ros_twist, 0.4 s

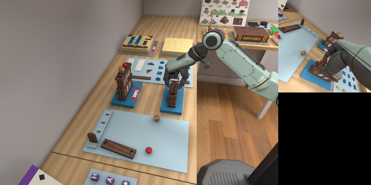R 497 -180 160, 1 -1 -100, 99 -17 1, 17, tips 20 31 148, 21 78 150, 8 54 76, -13 51 68. Camera 582 487 690, 9 -75 -66, -100 -9 -3

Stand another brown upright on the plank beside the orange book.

twist: {linear: {x: 0.000, y: -0.002, z: -0.024}, angular: {x: 0.01, y: 0.00, z: -0.02}}
gripper: {position: 0.002}
thumb: {thumb_x: 0.000, thumb_y: 0.000, thumb_z: 0.000}
index: {index_x: 0.000, index_y: 0.000, index_z: 0.000}
middle: {middle_x: 0.000, middle_y: 0.000, middle_z: 0.000}
ring: {ring_x: 0.000, ring_y: 0.000, ring_z: 0.000}
